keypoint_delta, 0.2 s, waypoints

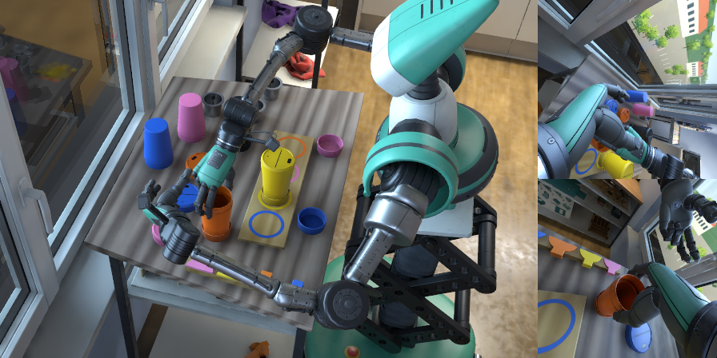R -58 1226 1084, -2 100 -4, -56 -4 -83, 66, tips 16 8 124, 24 88 125, 6 89 124, -10 43 56, -22 42 51. L -154 1091 1022, 23 0 97, 75 -63 -17, 85, tips 15 3 124, 24 -96 126, 6 -96 125, -10 -40 66, -21 -39 59. Base. Camera 1333, 4 72 69, 100 -5 0

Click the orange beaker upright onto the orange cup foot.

R498500498497497494510502514t500499500i499501500m500501500r499500500l500500500 L497501500504497499498503501t500501500i500500500m500500500r500501499l500500500
